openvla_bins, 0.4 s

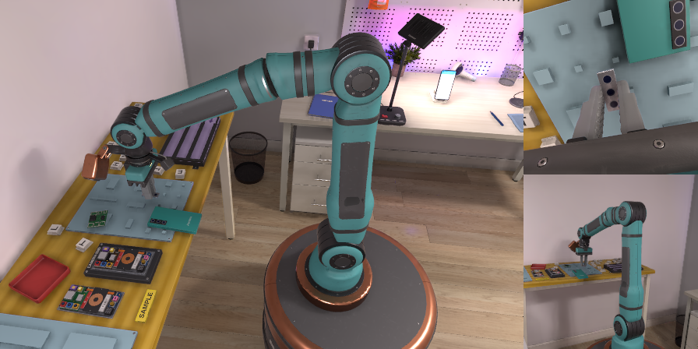R -320 51 1071, 0 74 67, -14 66 -74, 16. Camera 809, 0 -74 -67

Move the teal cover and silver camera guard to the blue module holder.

126 138 140 128 128 128 0
